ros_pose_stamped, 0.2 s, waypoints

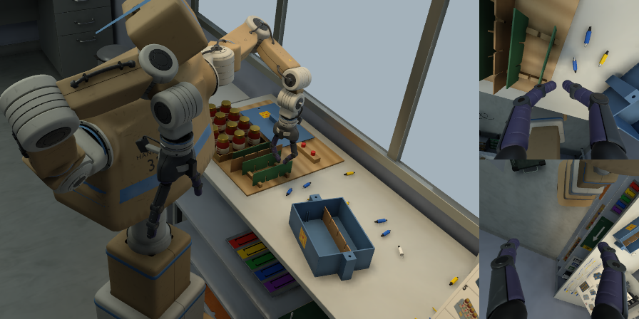R 266 -221 510, 0 0 -100, 0 100 0, 126, tips 0 -74 146, 0 74 147. L 146 536 129, 0 0 -100, 100 -6 0, 9, tips 0 13 146, 0 -12 146. Base. Camera 741 -852 1222, -39 71 -59, 85 53 7
right_pose: {position: {x: 0.2657, y: -0.2211, z: 0.5102}, orientation: {x: -0.001, y: -1.000, z: 0.000, w: 0.002}}
right_gripper: {position: 0.1261}
right_thumb: {thumb_x: 0.0000, thumb_y: -0.0744, thumb_z: 0.1461}
right_index: {index_x: 0.0000, index_y: 0.0736, index_z: 0.1467}
left_pose: {position: {x: 0.1456, y: 0.5361, z: 0.1288}, orientation: {x: 0.727, y: 0.686, z: -0.001, w: 0.000}}
left_gripper: {position: 0.0088}
left_thumb: {thumb_x: 0.0000, thumb_y: 0.0134, thumb_z: 0.1462}
left_index: {index_x: 0.0000, index_y: -0.0120, index_z: 0.1464}
base: {forward: 0.0000, left: 0.0000, turn_left: 0.000}

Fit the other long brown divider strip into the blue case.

right_pose: {position: {x: 0.2657, y: -0.2212, z: 0.5104}, orientation: {x: -0.001, y: -1.000, z: 0.000, w: 0.001}}
left_pose: {position: {x: 0.0921, y: 0.5619, z: 0.1282}, orientation: {x: 0.784, y: 0.620, z: -0.002, w: 0.000}}
left_gripper: {position: 0.0087}
left_index: {index_x: 0.0000, index_y: -0.0124, index_z: 0.1457}
base: {forward: 0.0001, left: 0.0000, turn_left: 0.000}
